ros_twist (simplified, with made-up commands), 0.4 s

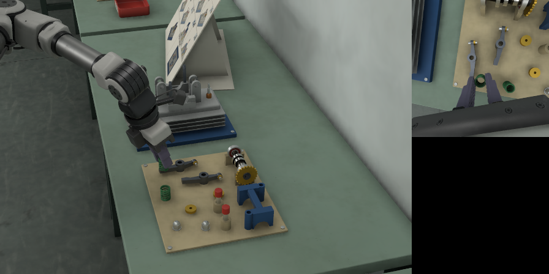R 622 -33 915, 31 1 -95, 4 -100 0, 21. Base. Camera 82 -1001 1695, 47 69 -55, 83 -56 -1

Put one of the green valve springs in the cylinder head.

twist: {linear: {x: 0.080, y: 0.202, z: 0.085}, angular: {x: 0.00, y: 0.00, z: 0.00}}
gripper: {position: 0.000}
cmd_vel: {linear: {x: 0.000, y: 0.000}, angular: {z: 0.000}}
